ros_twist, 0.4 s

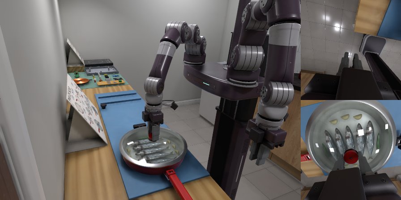R 444 137 112, -1 1 -100, 0 -100 -1, 41. L 216 458 172, 0 0 -100, 1 -100 0, 15. Base. Camera 721 796 577, -34 -86 -39, -93 36 2

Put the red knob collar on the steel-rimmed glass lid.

right_twist: {linear: {x: 0.000, y: 0.001, z: -0.012}, angular: {x: 0.00, y: 0.00, z: 0.00}}
right_gripper: {position: 0.033}
left_twist: {linear: {x: 0.000, y: 0.000, z: 0.000}, angular: {x: 0.00, y: 0.00, z: 0.00}}
left_gripper: {position: 0.015}
cmd_vel: {linear: {x: 0.000, y: 0.000}, angular: {z: 0.000}}
